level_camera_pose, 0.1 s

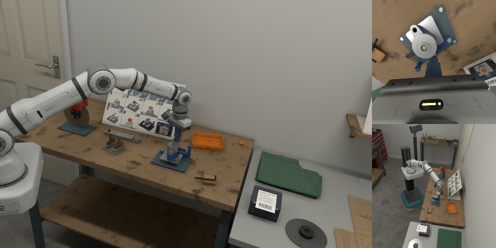R 36 750 1235, 0 100 0, -71 0 71, 0. Base. Camera 852, 5 47 88, 99 -10 0
R509687559500600500429500571000 B500500500

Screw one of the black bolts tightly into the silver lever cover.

R507683560499600500429499571020
